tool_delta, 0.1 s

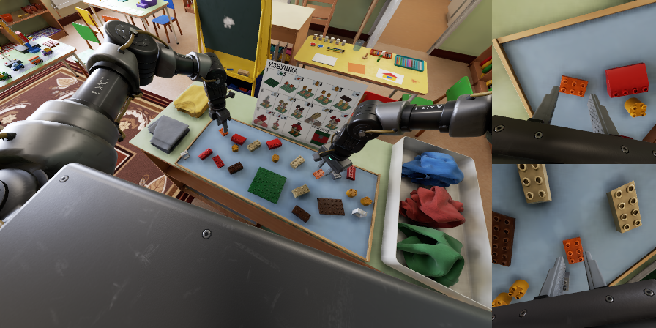R 321 608 318, 0 100 0, -46 0 89, 30. L -118 608 557, 0 100 0, 59 -1 -81, 46. Base. Camera 666, 0 87 49, 100 0 0

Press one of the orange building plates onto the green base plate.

R501500500 L500500500 B500500500
